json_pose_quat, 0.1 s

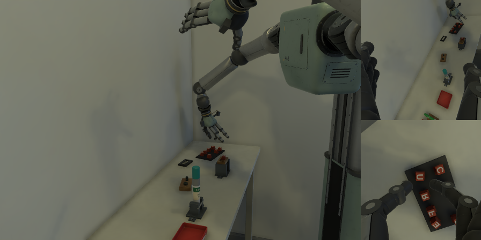R 296 -690 86, -25 -16 -95, -59 81 2, 25, tips 0 -22 144, 23 102 129, 0 20 146, -23 101 131. L 450 203 654, 22 -88 -41, -90 -3 -43, 126, tips 0 76 145, 23 -74 147, 0 -74 147, -23 -74 147. Base. Camera 590 1037 636, -6 -97 -25, -100 7 -3
{"right": {"position": [0.296, -0.690, 0.086], "rotation": [0.147, 0.309, -0.939, 0.035], "gripper": 0.025, "thumb": [0.000, -0.022, 0.144], "index": [0.023, 0.102, 0.129], "middle": [0.000, 0.020, 0.146], "ring": [-0.023, 0.101, 0.131]}, "left": {"position": [0.450, 0.203, 0.654], "rotation": [0.218, 0.516, -0.663, 0.497], "gripper": 0.126, "thumb": [0.000, 0.076, 0.145], "index": [0.023, -0.074, 0.147], "middle": [0.000, -0.074, 0.147], "ring": [-0.023, -0.074, 0.147]}, "base": [0.000, 0.000, 0.000]}

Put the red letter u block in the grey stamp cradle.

{"right": {"position": [0.297, -0.694, 0.067], "rotation": [0.160, 0.305, -0.938, 0.036], "thumb": [0.000, -0.023, 0.144], "middle": [0.000, 0.021, 0.146], "ring": [-0.023, 0.103, 0.129]}, "left": {"rotation": [0.218, 0.515, -0.663, 0.498]}}
